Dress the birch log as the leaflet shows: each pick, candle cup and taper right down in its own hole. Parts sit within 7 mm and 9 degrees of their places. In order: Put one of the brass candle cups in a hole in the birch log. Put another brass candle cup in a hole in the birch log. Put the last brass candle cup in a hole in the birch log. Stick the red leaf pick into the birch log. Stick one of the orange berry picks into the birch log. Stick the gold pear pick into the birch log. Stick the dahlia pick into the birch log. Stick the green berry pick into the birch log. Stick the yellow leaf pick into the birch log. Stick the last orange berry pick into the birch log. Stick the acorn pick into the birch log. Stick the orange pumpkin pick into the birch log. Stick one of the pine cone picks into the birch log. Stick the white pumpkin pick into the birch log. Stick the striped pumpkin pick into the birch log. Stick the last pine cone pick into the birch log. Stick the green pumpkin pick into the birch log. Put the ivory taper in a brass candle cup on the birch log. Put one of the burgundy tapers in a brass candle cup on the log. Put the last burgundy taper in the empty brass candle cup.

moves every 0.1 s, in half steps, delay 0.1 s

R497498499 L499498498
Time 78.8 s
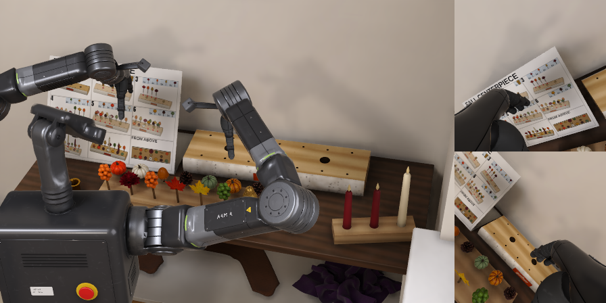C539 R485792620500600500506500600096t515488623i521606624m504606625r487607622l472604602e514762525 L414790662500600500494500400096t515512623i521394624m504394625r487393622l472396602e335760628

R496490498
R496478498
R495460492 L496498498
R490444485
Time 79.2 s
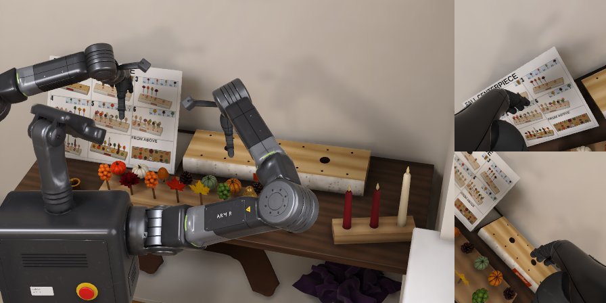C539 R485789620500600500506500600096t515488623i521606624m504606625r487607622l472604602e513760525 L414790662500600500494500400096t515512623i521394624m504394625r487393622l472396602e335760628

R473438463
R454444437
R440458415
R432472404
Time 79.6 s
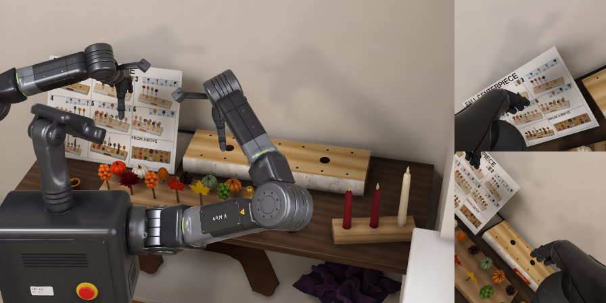C539 R478779610500600500506500600096t515488623i521606624m504606625r487607622l472604602e509758519 L414790662500600500494500400096t515512623i521394624m504394625r487393622l472396602e335760628

R430482400e474512438
R430484400e471514438
R434486407e482518454
R442488419e496520476
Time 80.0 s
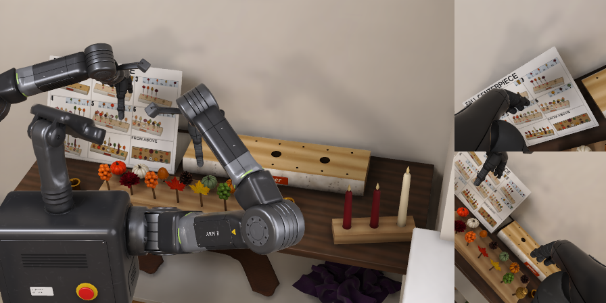C539 R465776591500600501506499600096t515488623i521606624m504606625r487607622l472604602e504761508 L414790661500600500494500400096t515512623i521394624m504394625r487393622l472396602e335760628

R457492438e501516487
R469492456
R480494473
hold
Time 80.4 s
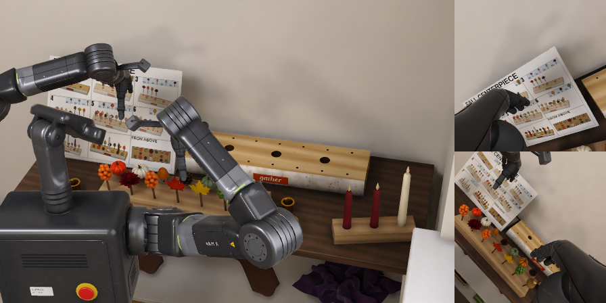C539 R458775582500600500506500600096t515488623i521606624m504606625r487607622l472604602e503763505 L414789661500600500494500400096t515512623i521394624m504394625r487393622l472396602e335760628

hold
hold
hold
hold
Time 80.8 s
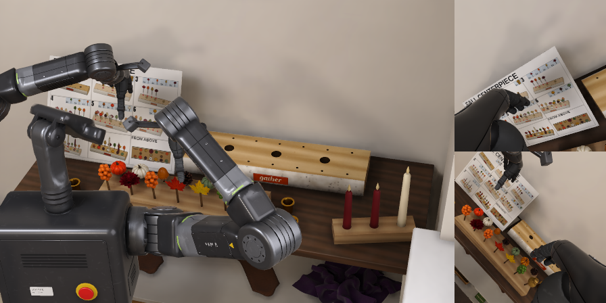C539 R458775581500600500506500600096t515488623i521606624m504606625r487607622l472604602e503763505 L414790661500600500494500400096t515512623i521394624m504394625r487393622l472396602e335760628

R496498501
hold
R496496501
hold
R497498499
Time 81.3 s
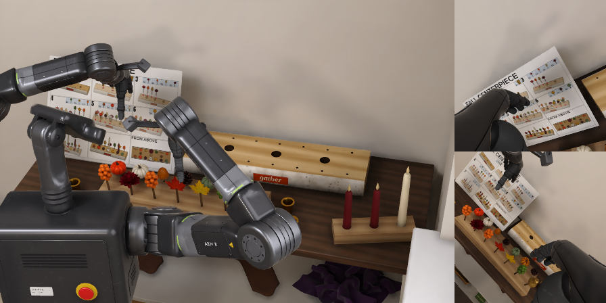C539 R458774581500600500506500600096t515488623i521606624m504606625r487607622l472604602e503762505 L414790661500600500494500400096t515512623i521394624m504394625r487393622l472396602e335760628

hold
R497498499 L497496499
R498488497e507492503 L499486498e505506504
R497472495502500499500e512476504 L498468497502500499500e509506506
R497454495e515458505 L499452496e513498506
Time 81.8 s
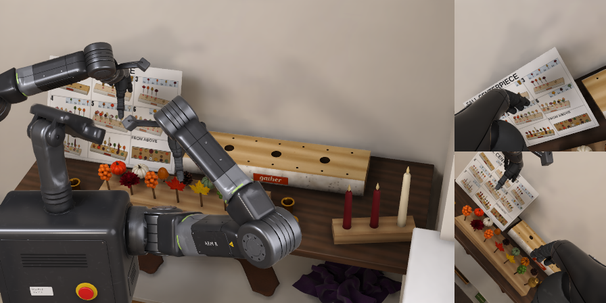C539 R458771581500600501506499600096t515488623i521606624m504606625r487607622l472604602e504761505 L414785661500600501494501400096t515512623i521394624m504394625r487393622l472396602e336760629

R497444495e511446502 L497442495e516488499
R498442497e507442500 L498444497e517482496
R497446499e505444497 L497448499e516478495
R497454502e505448497 L498456501e513478494
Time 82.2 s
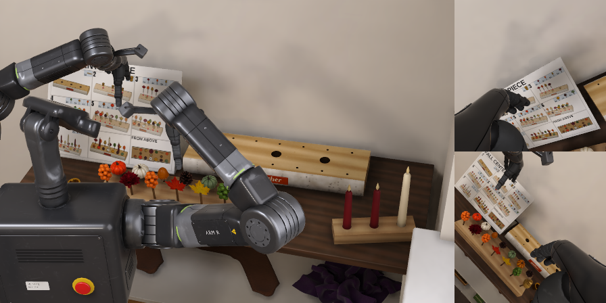C539 R458762580500600501506499600096t515488623i521606624m504606625r487607622l472604602e505749505 L414776660500600501494501400096t515512623i521394624m504394625r487393622l472396602e338757628

R498456504e505450497 L498458501e511476495
R498458501e506452498 L497460502e510478493
R498458501e506452498 L497458502e510476493
R497458502e506450498 L498460504e513478494
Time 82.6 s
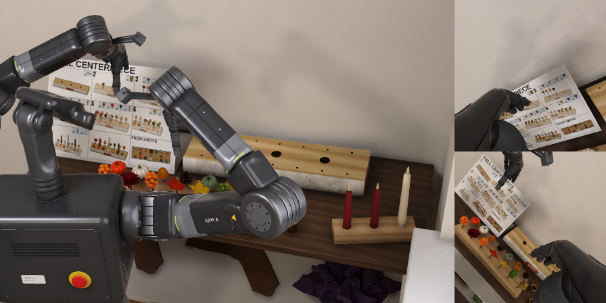C539 R458754580500600501506499600096t515488623i521606624m504606625r487607622l472604602e506740505 L414768661500600501494501400096t515512623i521394624m504394625r487393622l472396602e340753627

R498456504e504448499 L499460503e516480495
R498456504e506448501 L498462504e517484496
R499466506e509454503 L498470504e516492499
Re509474506 L498486504498500501500e516508502
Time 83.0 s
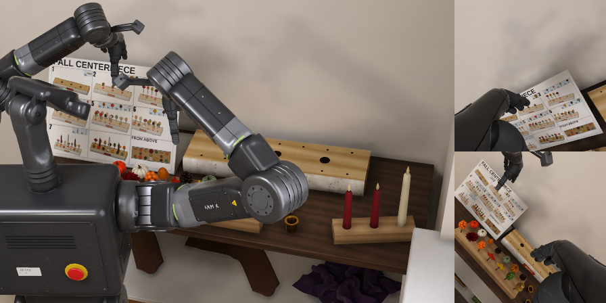C539 R458746581500600501506499600096t515488623i521606624m504606625r487607622l472604602e507730505 L414761661500600501494501400096t515512623i521394624m504394625r487393622l472396602e343750626

R498496504498500501500 Le514516503
hold
R497496502
hold
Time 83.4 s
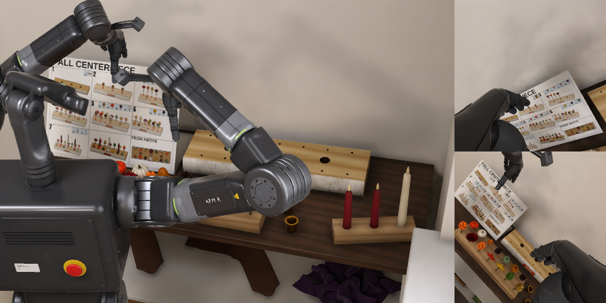C539 R458746581500600500506500600096t515488623i521606624m504606625r487607622l472604602e508728506 L414761661500600500494500400096t515512623i521394624m504394625r487393622l472396602e344752627

hold
B500499498
B499494492
B498486483
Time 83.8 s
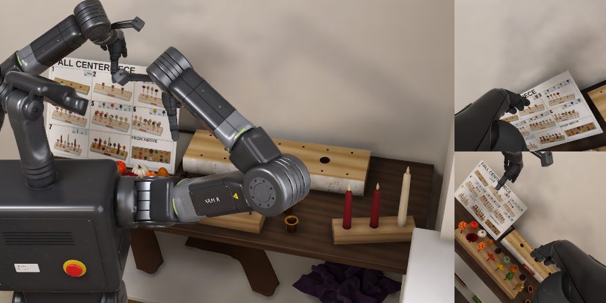C539 R459745580500600500507500600096t515488623i521606624m504606625r487607622l472604602e508728504 L416761661500600500493500400096t515512623i521394624m504394625r487393622l472396602e346752627

B496477471
B494468461
B492461451
B491454443
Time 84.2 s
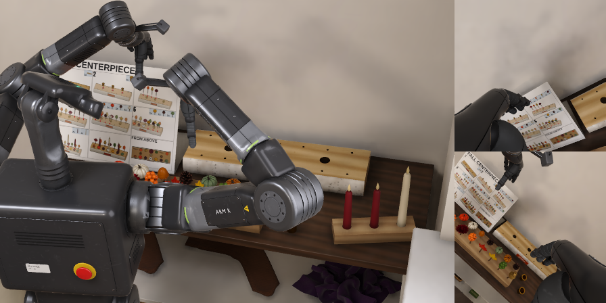C539 R474746570500600500517500599096t515488623i521606624m504606625r487607622l472604602e516728489 L440761655500600500483500401096t515512623i521394624m504394625r487393622l472396602e368751628

B489450436
B488445431
B487443427
B487440425
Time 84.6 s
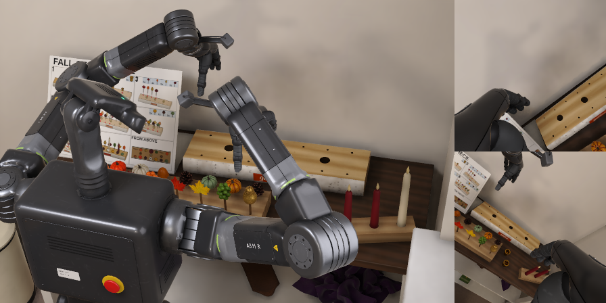C539 R501746546500600500536500593096t515488623i521606624m504606625r487607622l472604602e526728459 L483761636499600500464500407096t515512623i521394624m504394625r487393622l472396602e407751623

B486439423
B487441425
B487442426
B488446432
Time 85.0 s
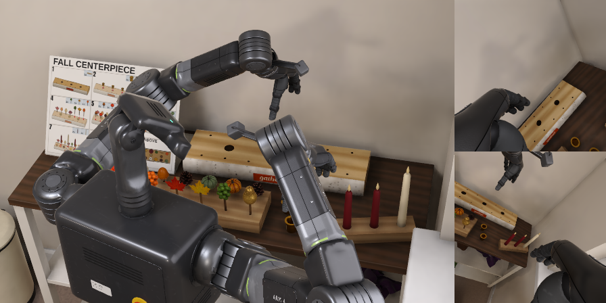C539 R525746514499600500555500584096t515488623i521606624m504606625r487607622l472604602e529728423 L527761605499600500445500417096t515512623i521394624m504394625r487393622l472396602e449751610

B489450437
B491457445
B493462452
B494470462
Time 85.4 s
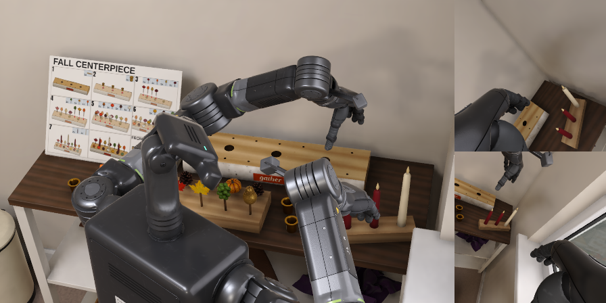C539 R537746484500600500569500572096t515488623i521606624m504606625r487607622l472604602e526728396 L556760573500600500431500428096t515512623i521394624m504394625r487393622l472396602e478752594

B496479473
B498487483
hold
hold
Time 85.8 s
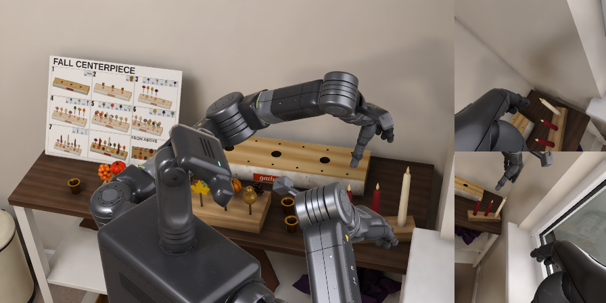C539 R539746476500600501572500569096t515488623i521606624m504606625r487607622l472604602e524727388 L562760565500600501428500431096t515512623i521394624m504394625r487393622l472396602e487752588

hold
hold
hold
hold
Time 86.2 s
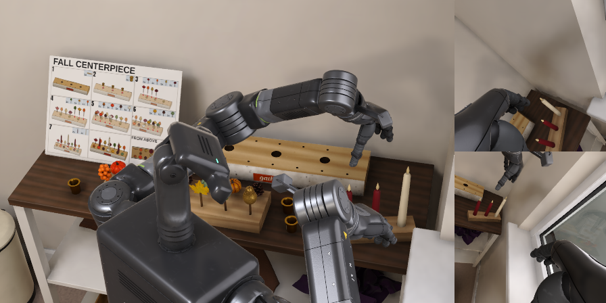C539 R539746477500600500572500569096t515488623i521606624m504606625r487607622l472604602e525728388 L562761566500600500428500431096t515512623i521394624m504394625r487393622l472396602e487751587

hold
hold
hold
hold
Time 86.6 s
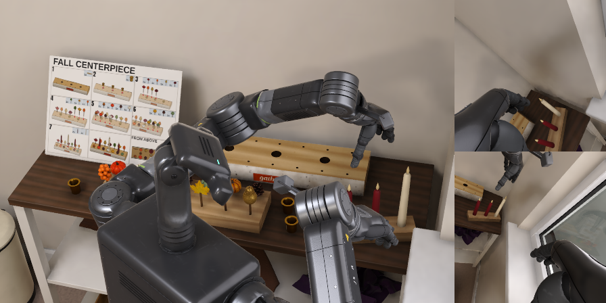C539 R539746477500600500572500569096t515488623i521606624m504606625r487607622l472604602e525728388 L562760566500600500428500431096t515512623i521394624m504394625r487393622l472396602e487751587

hold
E503500
E520502
E548505
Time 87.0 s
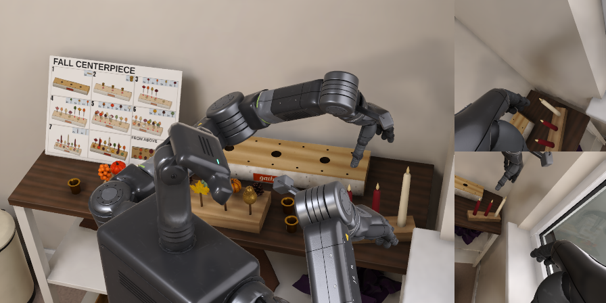C539 R539746477500600500572500569096t515488623i521606624m504606625r487607622l472604602e525728388 L562760566500600500428500431096t515512623i521394624m504394625r487393622l472396602e487751587

E582508
E614511
E638514
E651515
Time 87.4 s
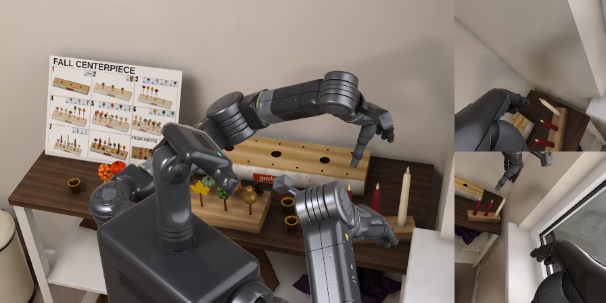C539 R539746477500600500572500569096t515488623i521606624m504606625r487607622l472604602e525728388 L562760566500600500428500431096t515512623i521394624m504394625r487393622l472396602e487751587

E652515
E643514
E620512
E589509
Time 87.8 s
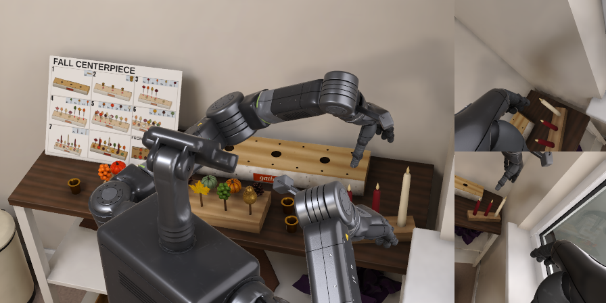C539 R539746477500600500572500569096t515488623i521606624m504606625r487607622l472604602e525728388 L562760566500600500428500431096t515512623i521394624m504394625r487393622l472396602e487751587

E553505
hold
hold
hold
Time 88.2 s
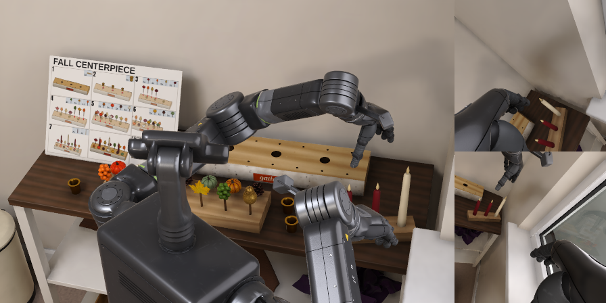C539 R539746477500600500572500569096t515488623i521606624m504606625r487607622l472604602e525728388 L562760566500600500428500431096t515512623i521394624m504394625r487393622l472396602e487751587

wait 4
Lr500502501
Li501500500m501500500r500525500l501510505
Li502500500m502500500r501555484l504540505
Li502500500r502559458l507562483
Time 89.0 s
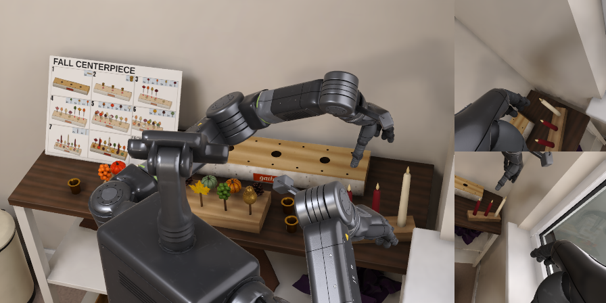C539 R539746477500600500572500569096t515488623i521606624m504606625r487607622l472604602e525728388 L562760566500600500428500431096t515512623i522395624m505394625r488422620l473411609e487751587

Lr502538446l506552457
Lr501512463l503524456
Lr501501485l500502475
Lr501500496l500499491
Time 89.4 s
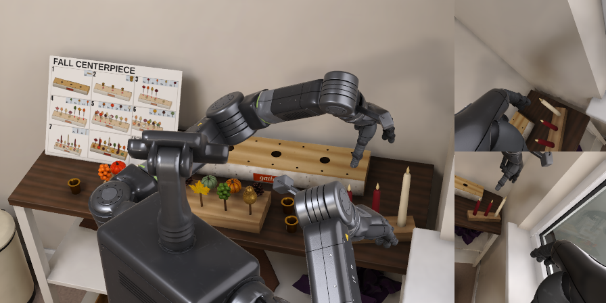C539 R539746477500600500572500569096t515488623i521606624m504606625r487607622l472604602e525728388 L562760566500600500428500431096t515512623i523394624m506394625r490460568l478461563e487751587

L496502504t500497501i501506501m500503500l500499496
L491514509t500491501i501512501m500509500e490500515
L482530518t500489501i500514501m500512500e475500529
L473548527502498498500t500489500i500512500m500512500e458500543
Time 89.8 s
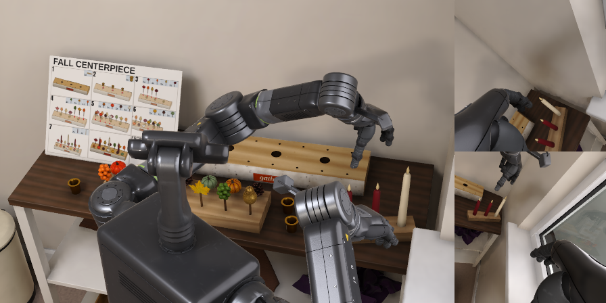C539 R539746477500600500572500569096t515488623i521606624m504606625r487607622l472604602e525728388 L560763567500600501428500431085t515504624i524406626m506402625r491460566l478461560e485752590

L464564534t500488500i500511500m500512500e445502552
L456580541502496498500t500488500i500510500m500512500e434502558
L451590546t500493500i500504500m500510500e432514556
L447598550500496498500t500495500i500503500m500505500e434536554
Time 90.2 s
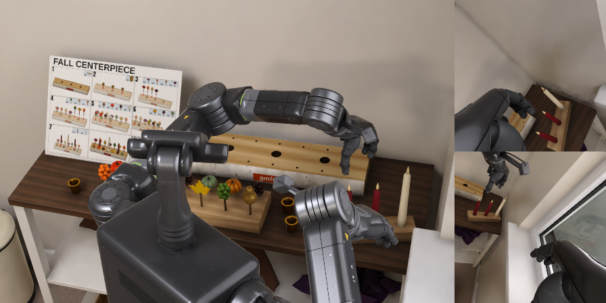C539 R539746477500600500572500569096t515488623i521606624m504606625r487607622l472604602e525728388 L553778574501600502430502429058t515491624i524418626m506417625r491460566l478461560e473753601

L447598550500496498500t499500500i500501500m501500500e435552549
L447598550502496498500t500490499i500506499m500504499r500500498l501500499
L447596548502496498500t500498500i500501500m500501500r499500500l501500500
L447598548502496498500t501493500i500503500m500504500r499500500
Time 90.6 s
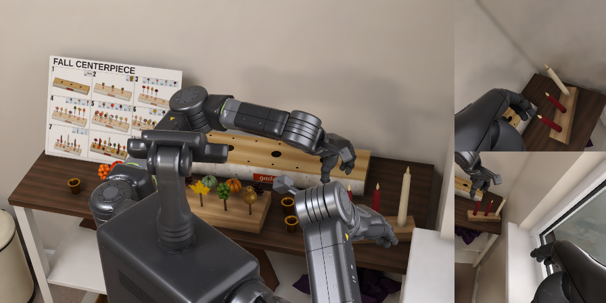C539 R539746477500600500572500569096t515488623i521606624m504606625r487607622l472604602e525728387 L543797583503600503431504427049t515485624i524422625m506420625r490460565l479461559e461763610

L447598550502496498500t500502500i500498500m500499500r500500501
L447596550
L447598550502498500500i500498500
L447598548504496498500
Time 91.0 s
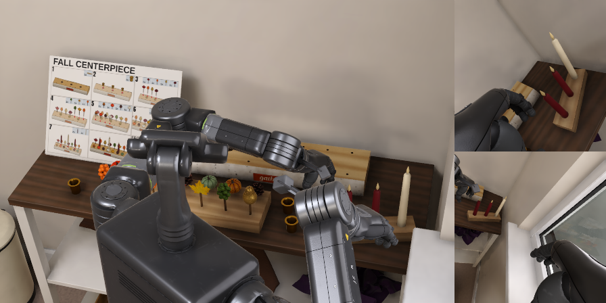C539 R539746477500600500572500569096t515488623i521606624m504606625r487607622l472604602e525728387 L532818594504600504433506426052t515486624i524420625m506419625r490460566l479461560e447775615

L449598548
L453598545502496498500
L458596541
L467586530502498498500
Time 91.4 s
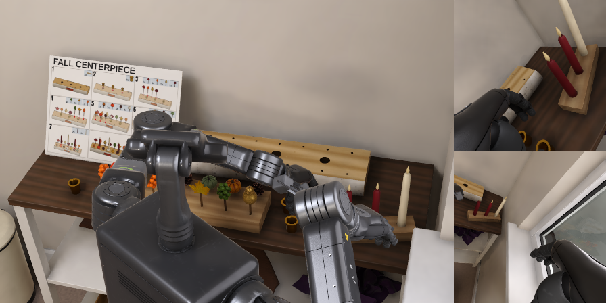C539 R539746477500600500572500569096t515488623i521606624m504606625r487607622l472604602e525728387 L523837602505600506435508425052t515487624i524420625m506419625r490460566l479461560e434784616

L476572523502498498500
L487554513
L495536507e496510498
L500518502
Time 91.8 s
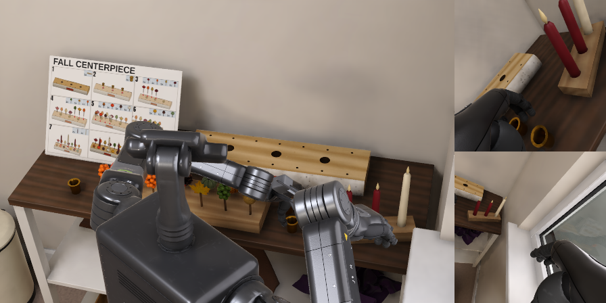C539 R539746477500600500572500569096t515488623i521606624m504606625r487607622l472604602e525728387 L521846605506600506435509424052t515487624i524420625m506419625r490460566l479461560e430790615

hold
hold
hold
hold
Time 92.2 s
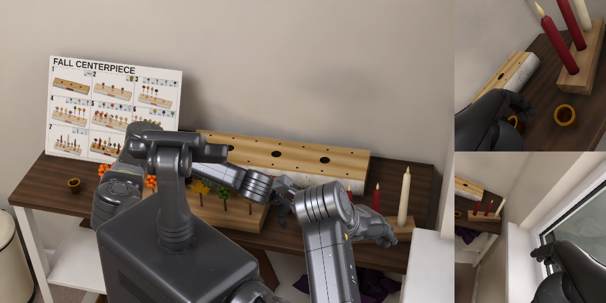C539 R539745477500600500572500569096t515488623i521606624m504606625r487607622l472604602e525728388 L521847605506600507435509424052t515487624i524420625m506419625r490460566l479461560e430789615

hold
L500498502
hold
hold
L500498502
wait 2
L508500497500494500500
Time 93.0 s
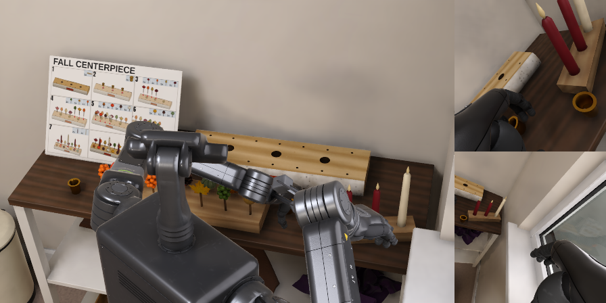C539 R539746477500600500572500569096t515488623i521606624m504606625r487607622l472604602e525728388 L521846605506600507435509424052t515487624i524420625m506419625r490460566l479461560e430789615

L517498490500490500500
L528498479500484500500
L535498474500478502500
L543498467500472502500
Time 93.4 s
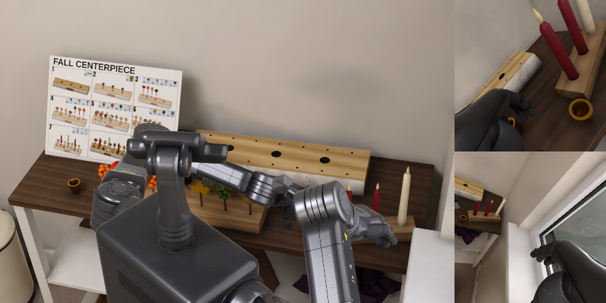C539 R539745477500600500572500569096t515488623i521606624m504606625r487607622l472604602e525728388 L525846601505600507443509418052t515487624i524420625m506419625r490460566l479461560e438792614

L550498464500468502500
L552498460500468500500e595516467
L550498462500468500500e589512464
L543498467500472500500e577510465
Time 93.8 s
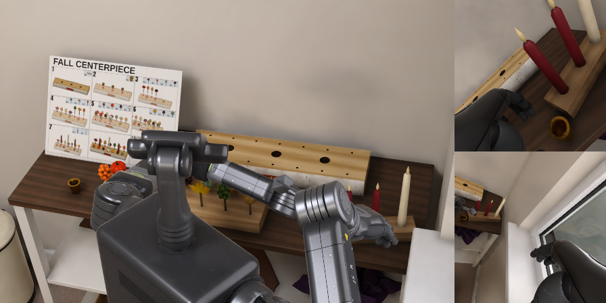C539 R539746477500600500572500569096t515488623i521606624m504606625r487607622l472604602e525728388 L535846594503600508461508408052t515487624i524420625m506419625r490460566l479461560e455795608

L535500474500478500500
L524504481500484500500
L517504488500490500500
L508502495500494500500
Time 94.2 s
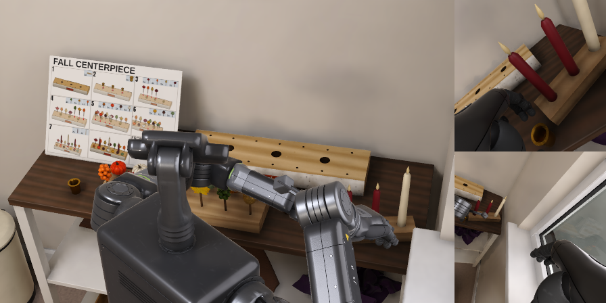C539 R539746477500600500572500569096t515488623i521606624m504606625r487607622l472604602e525728388 L540847589502600508473508404052t515487624i524420625m506419625r490460566l479461560e464797602

hold
L500500502
hold
hold
hold
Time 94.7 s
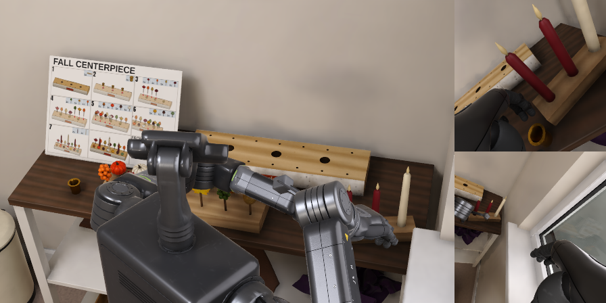C539 R539746477500600500572500569096t515488623i521606624m504606625r487607622l472604602e525728388 L541847589502600508474508404052t515487624i524420625m506419625r490460566l479461560e465797602

L496508504t500497500i500503500m500502500
L494518505t500495500i500505500m500504500
L495524507i500505500m500504500
L496522504t500496500i500505500m500504500
L496516504t500496500i500505500m500504500
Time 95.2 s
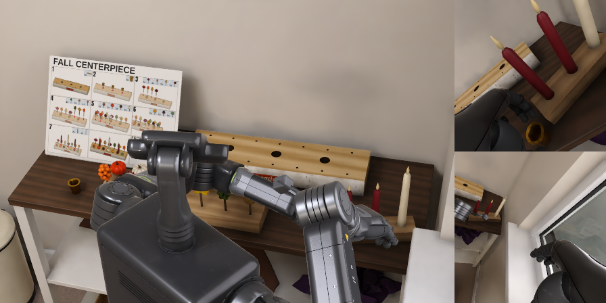C539 R539746477500600500572500569096t515488623i521606624m504606625r487607622l472604602e525728388 L540850590502600508474508404043t515482624i524425625m506423625r490460566l479461560e464799602

L498512502i500505500m500504500
Lt500497500i500505500m500504500
Lt500497500i500505500m500504500
Lt500497500i500505500m500504500
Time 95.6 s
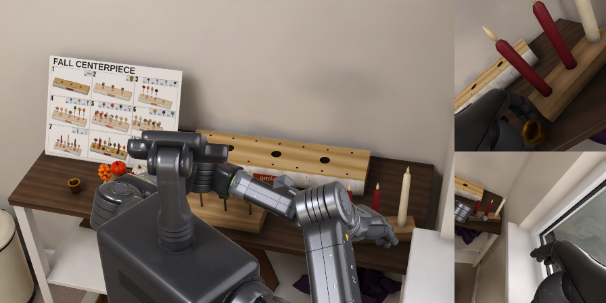C539 R539746477500600500572500569096t515488623i521606624m504606625r487607622l472604602e525728388 L540852590502600508474508404033t515478624i524432625m506429625r490460566l479461560e464800601

L498500502t500497500i500505500m500504500
Lt500496500i500505500m500504500
Li500505500m500504500
Lt500501500i500500499m500504500
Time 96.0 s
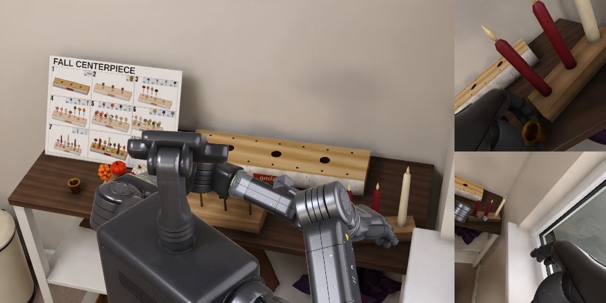C539 R539746477500600500572500569096t515488623i521606624m504606625r487607622l472604602e525728388 L540852590502600508474508404026t515476624i524436626m506433625r490460566l479461560e464800601

L498496502i500500499m500504500
L498488502m500504500
L501476506i500499500m500504500
L502460516t500499500m500499500e499476510
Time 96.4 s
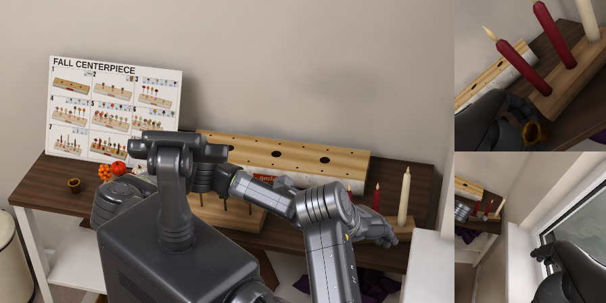C539 R539746477500600500572500569096t515488623i521606624m504606625r487607622l472604602e525728388 L540851590502600508474508404026t515477624i524436625m506438625r490460566l479461560e464799602

L503448530500500498500t500493499i499502500m500501499r500500499l500500499e494466517
L504444556t500490498i499503499m500502498r500500497l500500497
L507450580t500492499m500503499
L507460600t500493499i500504499m500504499r500500497l501500497
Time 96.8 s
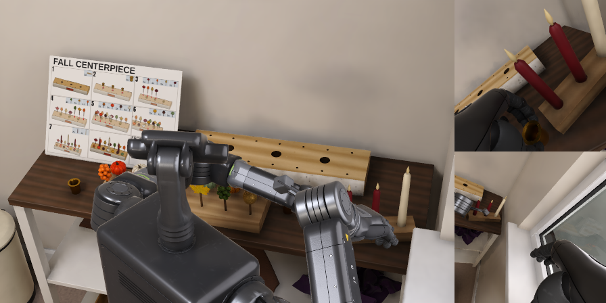C539 R539746477500600500572500569096t515488623i521606624m504606625r487607622l472604602e525728388 L541841599503600508474509404023t515475624i523436625m506437625r490460564l479461557e461793605

L510468610t500492498r500500497l501499498
L510474612m500505498r500500497l501499498e482470516
L510476612t501490498i499505499m500505498r500500497l500500498e487472513
L508476612t501489498m500506498r500500497l500500498e491474511
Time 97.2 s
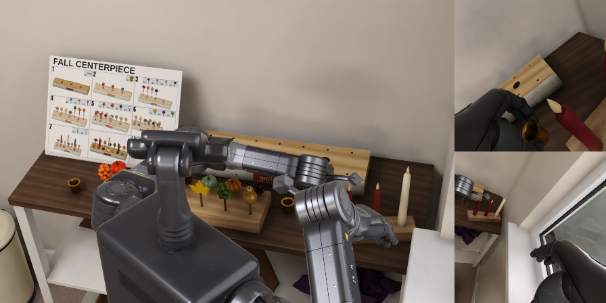C539 R539746477500600500572500569096t515488623i521606624m504606625r487607622l472604602e525728387 L543836617502600508474508404022t515474624i524436625m506438625r491460561l479460555e458787609

L508476612t501488497i499506498m500506497l500500498e497480506
L510476612t501487497i499507498m500508497r500499498l500499498e504478504
L510478610l500499498
L510486606r499499498
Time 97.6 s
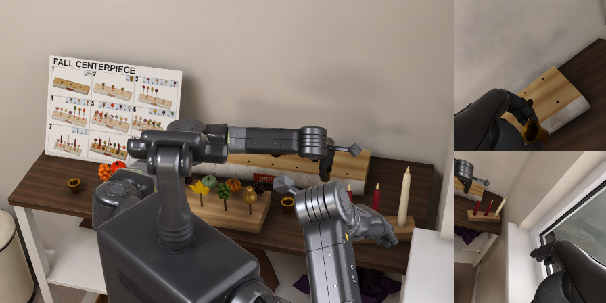C539 R539746477500600500572500569096t515488623i521606624m504606625r487607622l472604602e525729388 L546832641502600508474508404021t516474624i524437625m507438625r491459558l479459552e459783609

L509496600
L507514580
L506528554r500498499l500499499
L503530528
